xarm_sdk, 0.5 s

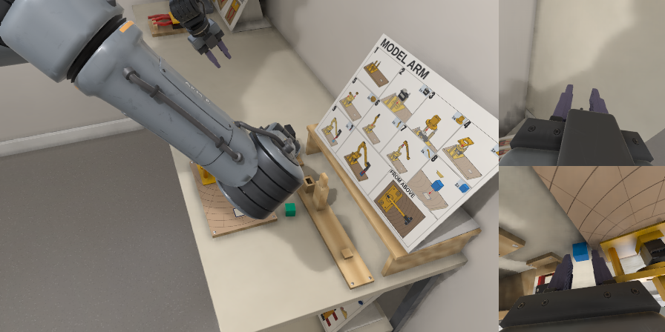R 405 30 32, 15 55 -82, -96 26 0, 37. L 389 401 160, 48 3 -88, -85 -21 -47, 34. Base. Camera 140 -680 793, 21 67 -71, 95 -30 1
right.set_servo_cartesian([405.0, 29.6, 32.2, 180.0, 35.0, -105.2])
right.set_gripper_position(334)
left.set_servo_cartesian([389.2, 400.9, 159.6, -151.6, -4.2, -78.3])
left.set_gripper_position(308)
base.move(0.0, 0.0, 0.0)

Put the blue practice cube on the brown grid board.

right.set_servo_cartesian([404.8, 29.7, 32.4, 180.0, 35.0, -105.3])
right.set_gripper_position(0)
base.move(0.0, 0.1, 0.0)
